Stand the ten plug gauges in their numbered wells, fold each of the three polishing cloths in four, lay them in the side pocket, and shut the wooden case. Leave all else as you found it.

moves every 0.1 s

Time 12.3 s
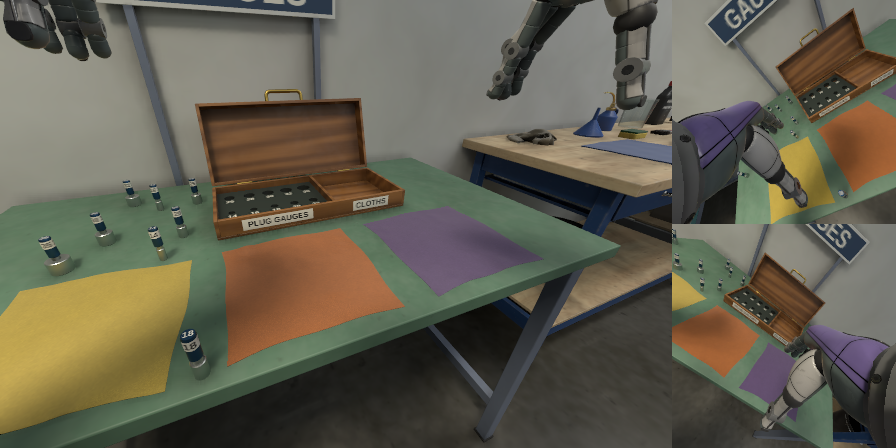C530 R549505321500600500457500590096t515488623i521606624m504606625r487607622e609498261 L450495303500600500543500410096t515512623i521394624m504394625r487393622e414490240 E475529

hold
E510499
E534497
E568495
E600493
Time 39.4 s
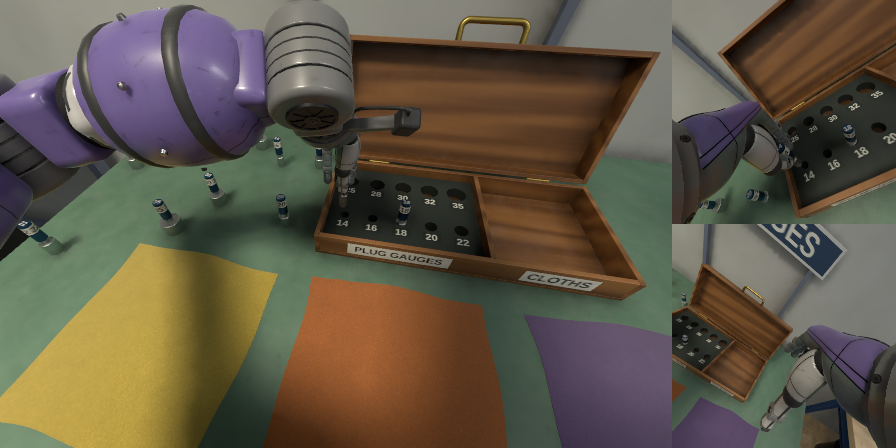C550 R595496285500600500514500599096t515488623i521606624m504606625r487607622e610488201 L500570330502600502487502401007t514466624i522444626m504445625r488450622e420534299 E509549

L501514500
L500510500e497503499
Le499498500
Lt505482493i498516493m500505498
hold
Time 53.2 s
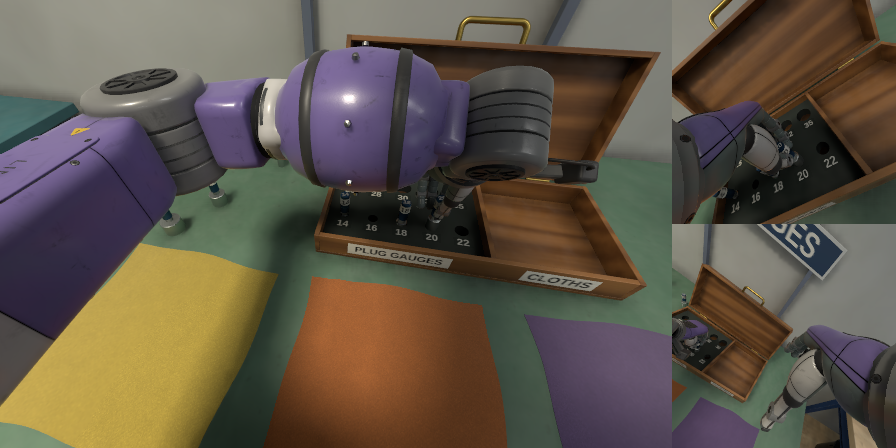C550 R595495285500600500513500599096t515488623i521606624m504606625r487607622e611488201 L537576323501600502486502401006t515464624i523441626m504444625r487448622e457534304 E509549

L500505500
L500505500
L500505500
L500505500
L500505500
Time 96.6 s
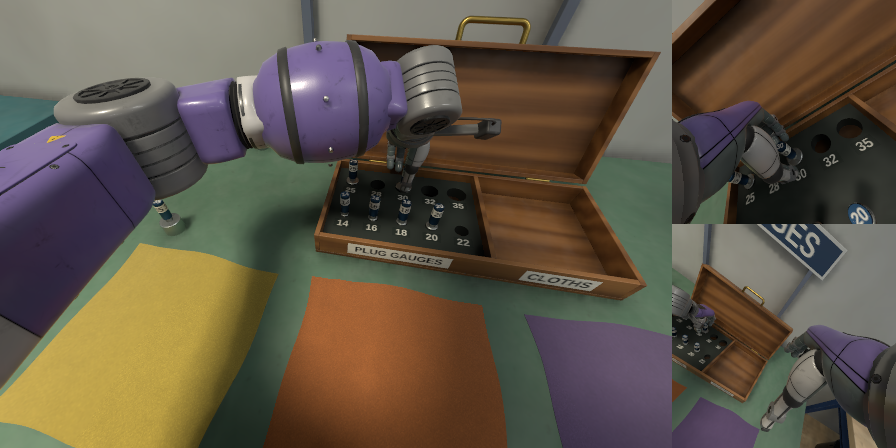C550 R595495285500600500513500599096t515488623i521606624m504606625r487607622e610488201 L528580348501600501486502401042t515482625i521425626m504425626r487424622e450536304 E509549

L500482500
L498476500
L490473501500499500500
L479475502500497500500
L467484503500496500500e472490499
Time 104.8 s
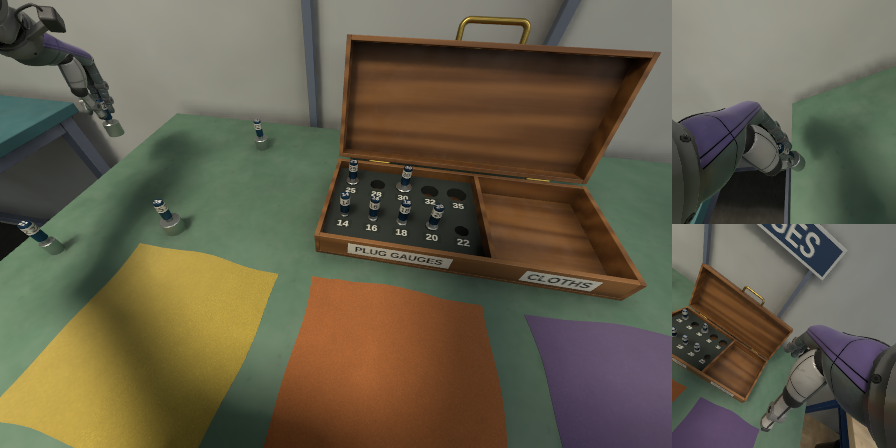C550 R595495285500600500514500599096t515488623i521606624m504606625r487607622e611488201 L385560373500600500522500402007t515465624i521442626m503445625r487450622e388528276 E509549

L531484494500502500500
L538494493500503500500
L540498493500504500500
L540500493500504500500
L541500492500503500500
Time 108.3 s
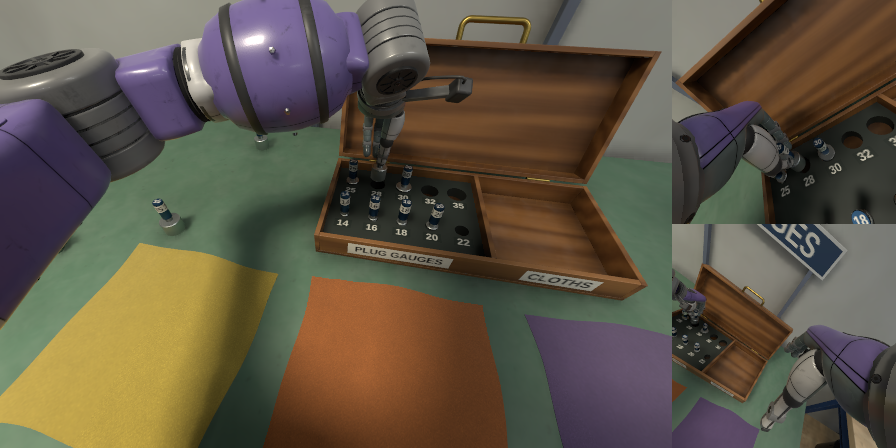C550 R595495285500600500514500599096t515488623i521606624m504606625r487607622e610487201 L517572350500600501487501401007t515465624i520442626m504445625r487450622e441530304 E509549

L500509500
hold
L500500500
hold
Lt501482494
hold
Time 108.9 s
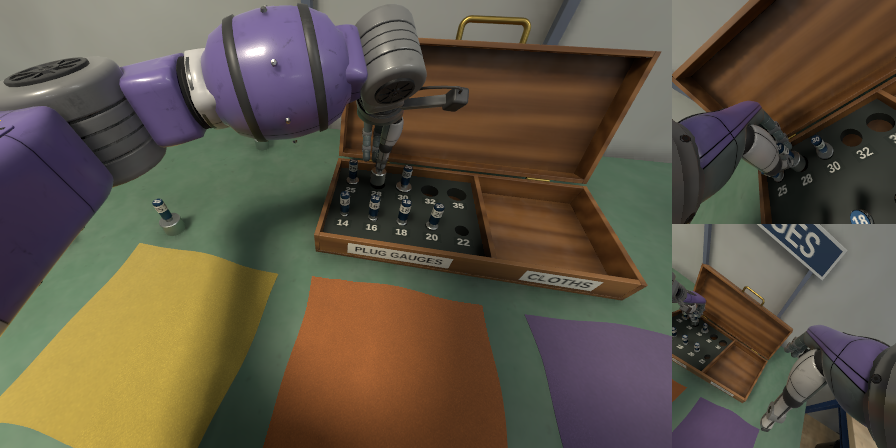C550 R595495285500600500513500599096t515488623i521606624m504606625r487607622e610487201 L517573351500600501487501401007t514466624i520442626m504445625r487450622e440532304 E509549

hold
L501501501
L502502501
L501503501
L500503500
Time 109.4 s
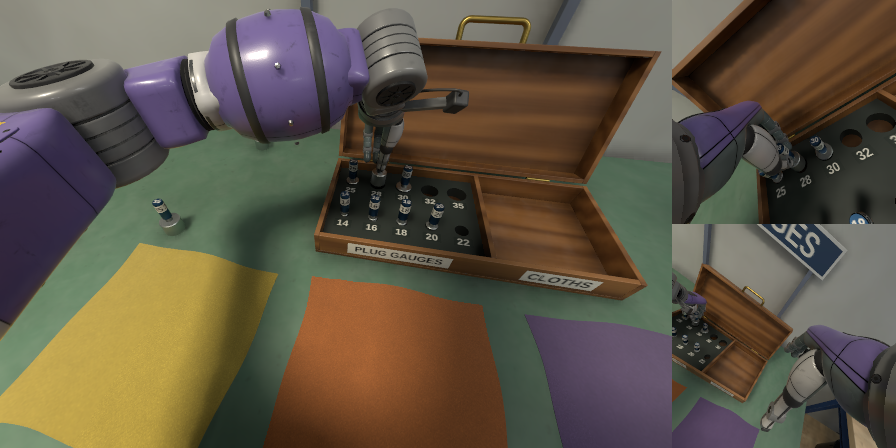C550 R595495285500600500513500599096t515488623i521606624m504606625r487607622e610487201 L517574351500600501487501401007t514466624i520443626m504445625r487450622e441532304 E509549

L500504500
L500505500
L500505500
L500505500
L500504500
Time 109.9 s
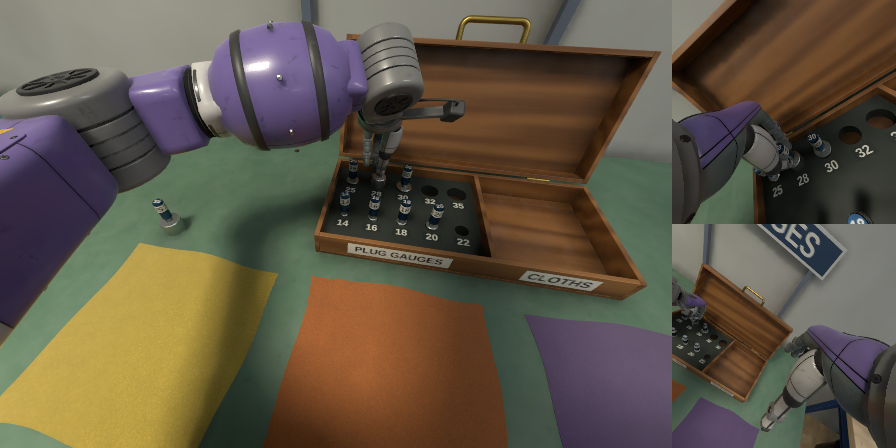C550 R595495285500600500513500599096t515488623i521606624m504606625r487607622e610487201 L517577351500600501487501401007t514466624i520443626m504445625r487450622e441534304 E509549

L500504500
L500505500
L500505500
L500505500e500499500
L500505500
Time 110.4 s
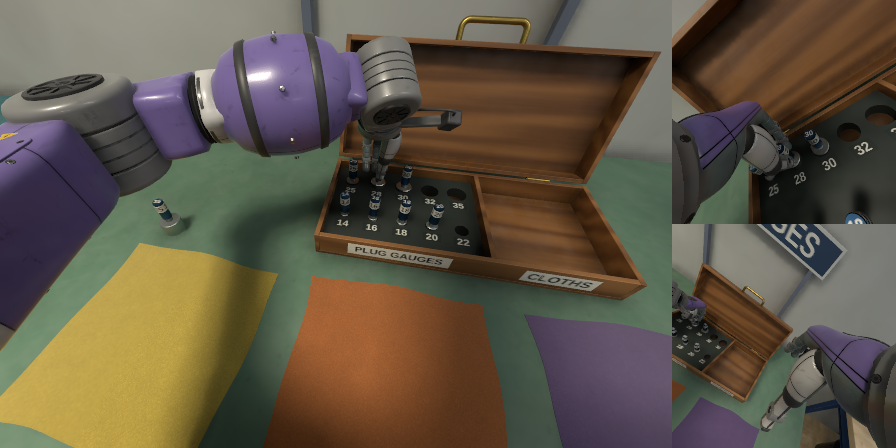C550 R595495285500600500513500599096t515488623i521606624m504606625r487607622e610488201 L517580351500600501487501401007t514466624i520443626m504445625r487450622e441535304 E509549

L500505500
L500505500
L500500500
Lt503481493i500515494
hold
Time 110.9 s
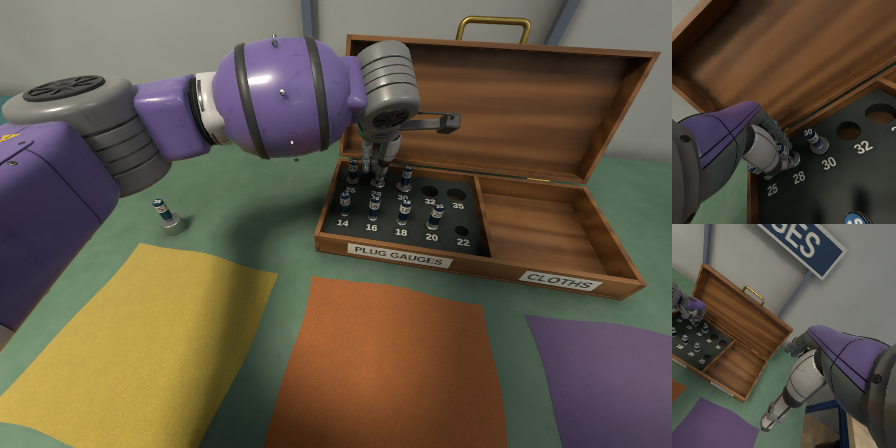C550 R595495285500600500513500599096t515488623i521606624m504606625r487607622e610488201 L517581351500600501487501401007t514466624i521443626m504445625r487450622e441535304 E509549

hold
hold
hold
Lt502484495i498512495m500504498
Lt501493498i499505498m500502499
Lt500501500i500499500m500499500
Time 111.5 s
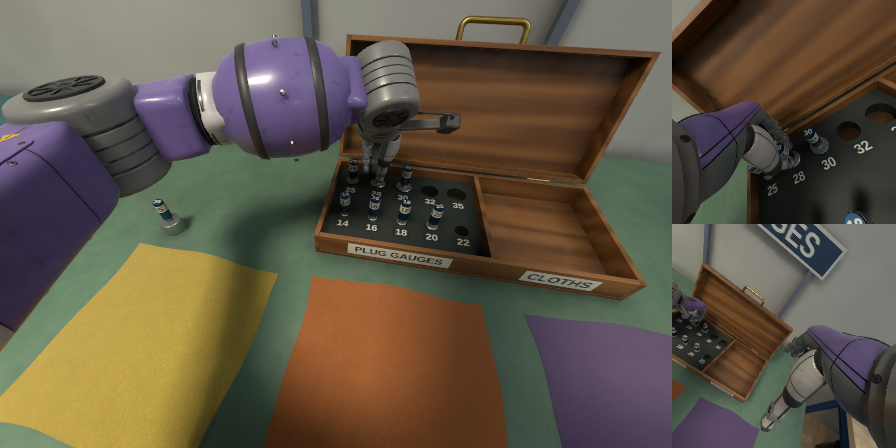C550 R595495285500600500513500599096t515488623i521606624m504606625r487607622e610488201 L517581351500600501487501401008t514466624i521443626m503445625r487450622e441535304 E509549

Lt500501500r500499500
Lt500501500i500498500m500498500r500497500
Lt500502500i500498500m500497500r500496500
Lt500504500i500495500m500495500r500494500
Lt501510500i500490500m500489500r500487500
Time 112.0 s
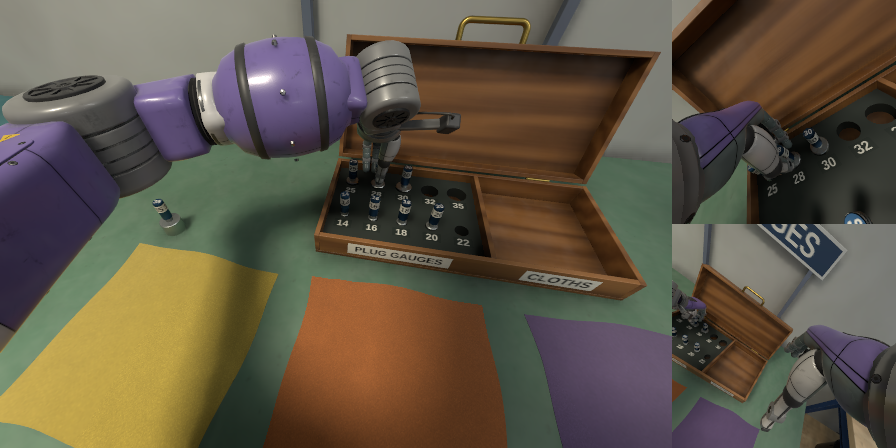C550 R595495285500600500513500599096t515488623i521606624m504606625r487607622e610488201 L517581351500600501487501401017t514471624i522438626m504440625r487444622e441535304 E509549

Lt501516499i500486499m500487499r501483500
Lt501511500i499488500m500487500r500482500
Lt500504500i499493500
hold
hold
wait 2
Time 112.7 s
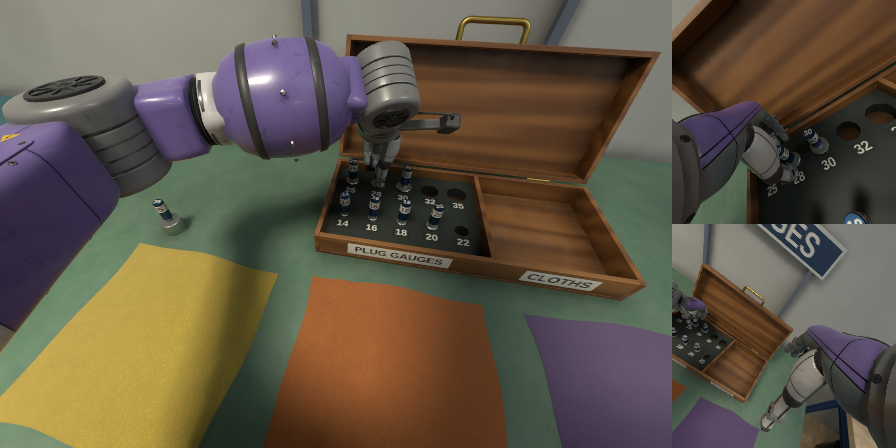C550 R595495285500600500513500599096t515488623i521606624m504606625r487607622e610488201 L517581351500600501487501401042t515482624i521425626m503425625r487424622e441535304 E509549

hold
L500495500
L500490500
L500483500
L498477501
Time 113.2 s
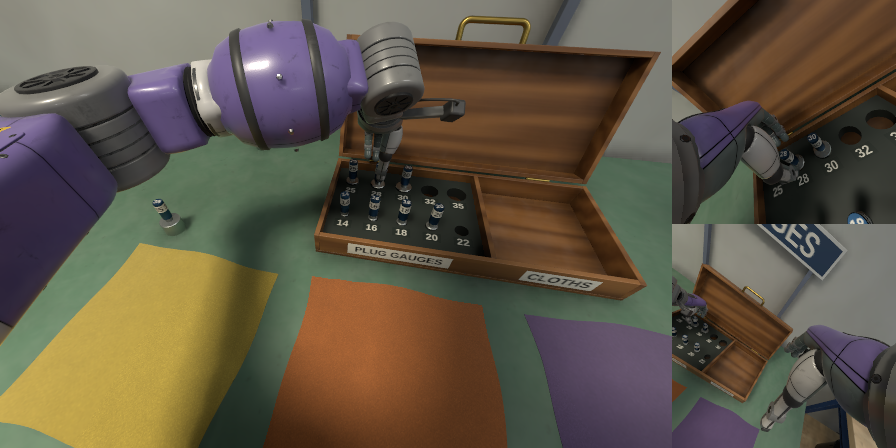C550 R595495285500600500513500599096t515488623i521606624m504606625r487607622e610488201 L517577351500600501487501401042t515482624i521425626m503425625r487424622e441534304 E509549

L492473502
L483474503
L471483506
L462494508e467496494
L458499508e464498492
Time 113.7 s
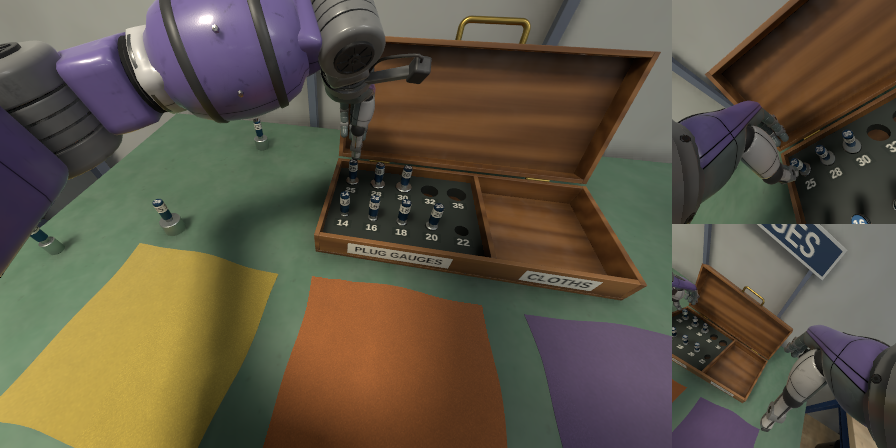C550 R595495285500600500513500599096t515488623i521606624m504606625r487607622e610488201 L505567353500600501487501401042t515482624i521424626m503425625r487424622e431529302 E509549

L458500508e465500490
L458500509e467501489
L459500511e469501488
L462500516e475501489
L465500522
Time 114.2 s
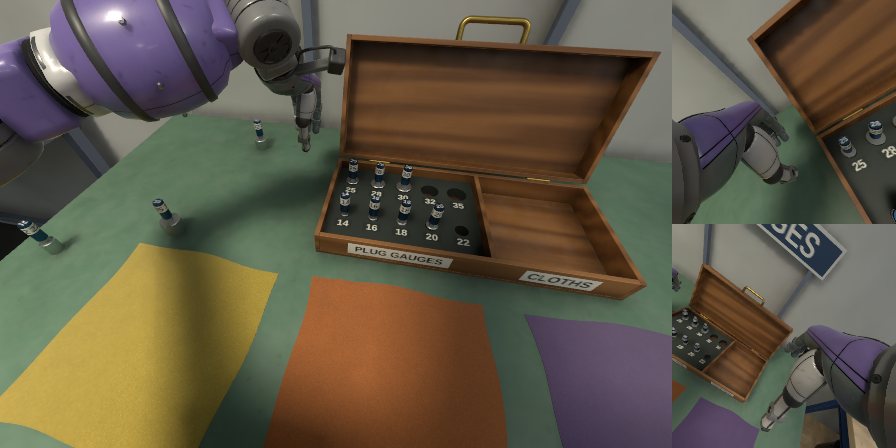C550 R595495285500600500513500599096t515488623i521606624m504606625r487607622e611488201 L482567360500600501487501401042t515482624i521424626m503425625r487424622e415529297 E509549

L467500528
L470501531
L471500532500500500500
L472500532
L472500531
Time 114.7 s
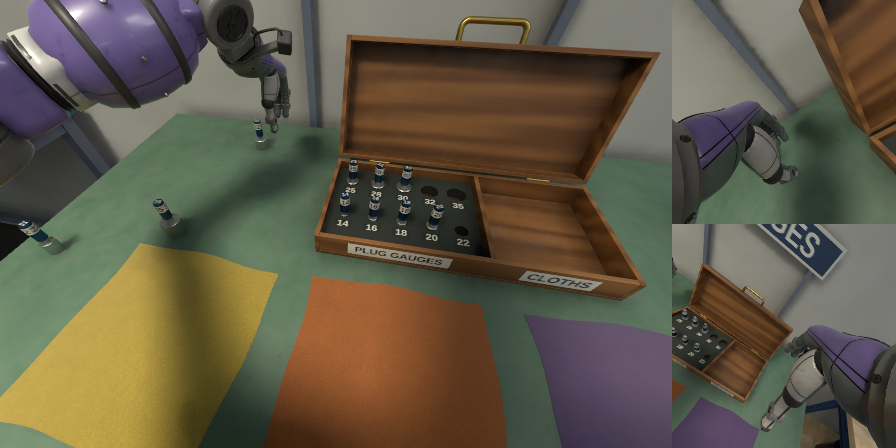C550 R595495285500600500513500599096t515488623i521606624m504606625r487607622e611488201 L466567376500600500487500401042t515482624i521424626m503425625r487424622e413530295 E509549

L471500532
L471500532500500500500
L473501531
L477505526
L482509520
